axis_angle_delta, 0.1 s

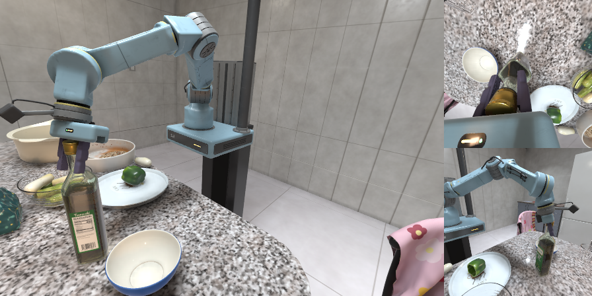R 680 286 243, 31 17 -94, 45 -89 -2, 31. Base. Camera 760 770 436, -71 -61 -34, -67 74 6

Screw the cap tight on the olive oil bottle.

position: 0.1 0.1 2.2; rotation: 0.39 -0.92 -0.03 0.4; gripper: 0.0
base: 0.0 0.0 0.0
